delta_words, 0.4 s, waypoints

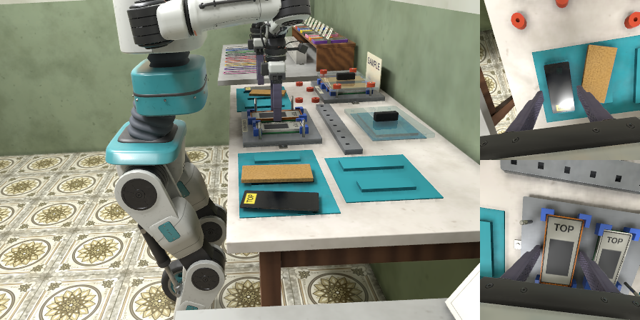R 96 405 1299, 0 100 0, 1 0 -100, 88. L 64 390 1711, 0 100 0, 1 0 -100, 76. Base. Camera 437, -2 40 92, 100 5 0

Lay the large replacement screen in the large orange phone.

R up 14 tipaway 0 L right 0 B500500500
